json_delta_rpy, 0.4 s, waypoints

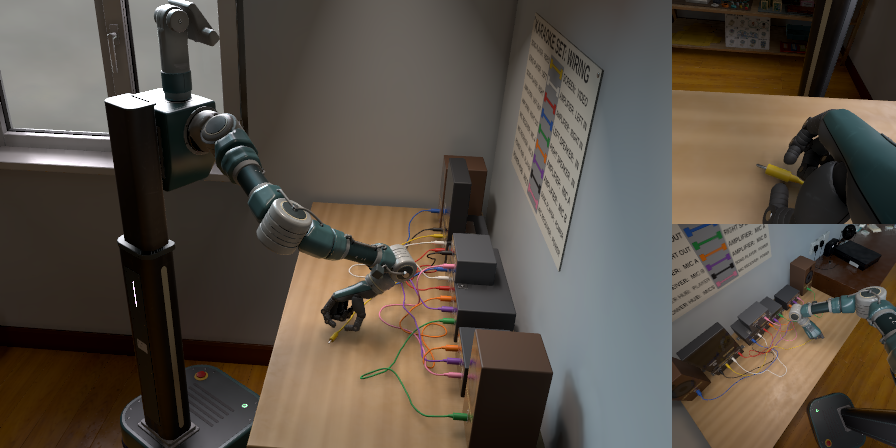R 60 -553 807, -48 -13 -87, -27 96 0, 11, tips 18 29 107, 18 66 108, 6 43 74, -10 41 66, -21 39 59. Base. Camera -944 -1343 1767, 69 56 -46, 64 -77 2

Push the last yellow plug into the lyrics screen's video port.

{"arm": {"position": {"x": -4.4, "y": 8.5, "z": -15.4}, "rotation": {"roll": 0.1, "pitch": 0.0, "yaw": -1.0}, "grip": 0.12, "thumb": {"thumb_x": 0.0, "thumb_y": -0.6, "thumb_z": 0.1}, "index": {"index_x": -0.1, "index_y": -0.2, "index_z": -0.1}, "middle": {"middle_x": -0.3, "middle_y": 0.3, "middle_z": -0.6}, "ring": {"ring_x": 0.0, "ring_y": 0.0, "ring_z": -0.6}, "little": {"little_x": 0.2, "little_y": 0.0, "little_z": 0.1}}, "base": {"forward": 0.0, "left": -0.1, "turn_left": 0.0}}
